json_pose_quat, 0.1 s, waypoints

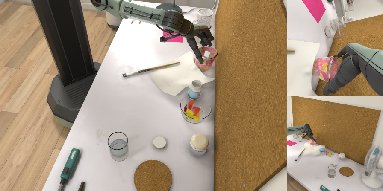R 682 415 95, 55 32 -77, -50 86 0, 80, tips 20 -12 148, 19 123 149, 8 52 90, -14 48 79. Camera 1231 -294 786, -53 36 -77, 55 83 1
{"arm": {"position": [0.682, 0.415, 0.095], "rotation": [0.330, -0.244, 0.908, 0.090], "gripper": 0.080, "thumb": [0.020, -0.012, 0.148], "index": [0.019, 0.123, 0.149], "middle": [0.008, 0.052, 0.090], "ring": [-0.014, 0.048, 0.079]}}

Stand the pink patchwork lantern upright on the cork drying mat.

{"arm": {"gripper": 0.050, "thumb": [0.020, 0.004, 0.148], "index": [0.019, 0.106, 0.150], "middle": [0.008, 0.052, 0.089]}}
